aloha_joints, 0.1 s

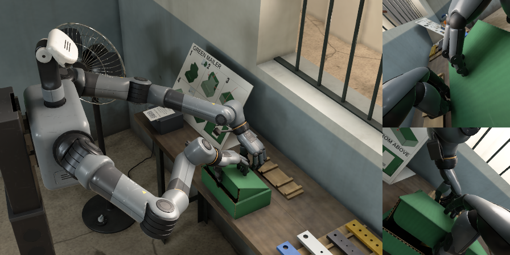R joints 46 68 -65 121 24 -56 72, 590 -150 106, 17 2 -99, 97 16 17, 69, tips 17 5 124, 28 90 124, 6 92 124, -16 88 121. L joints 71 13 -60 51 80 -49 -20, 695 -105 68, 2 -6 -100, -46 89 -6, 4, tips 17 -37 123, 24 -57 124, 6 -57 125, -13 -57 121. Torso joints 680. Base. Camera -28 -1464 1414, 27 75 -61, 94 -35 -1
[1.235, 0.231, -1.048, 0.893, 1.404, -0.852, -0.357, 0.04, 0.017, -0.037, 0.123, 0.024, -0.057, 0.124, 0.006, -0.057, 0.125, -0.013, -0.057, 0.121, 0.802, 1.188, -1.135, 2.117, 0.425, -0.984, 1.258, 0.72, 0.017, 0.005, 0.124, 0.028, 0.090, 0.124, 0.006, 0.092, 0.124, -0.016, 0.088, 0.121, 0.680, 0.000, 0.000, 0.000]

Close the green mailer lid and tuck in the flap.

[1.235, 0.230, -1.049, 0.894, 1.402, -0.852, -0.354, 0.05, 0.018, -0.036, 0.124, 0.024, -0.057, 0.124, 0.006, -0.056, 0.124, -0.014, -0.057, 0.121, 0.791, 1.193, -1.139, 2.123, 0.426, -0.981, 1.259, 0.57, 0.017, 0.012, 0.124, 0.027, 0.086, 0.125, 0.006, 0.087, 0.124, -0.016, 0.084, 0.121, 0.679, 0.000, 0.000, 0.000]
